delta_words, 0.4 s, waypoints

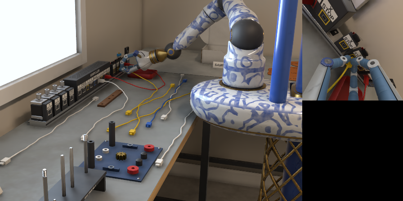R -124 473 1962, -90 36 26, 8 -44 89, 4, tips 0 -13 145, 1 2 140, -10 10 145. Base. Camera 527, 1 31 95, 100 -2 0

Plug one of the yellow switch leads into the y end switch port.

R left 5 up 1 tipnear 5 tipleft 1 close 4t500513493i497499498m514483490 B500500500
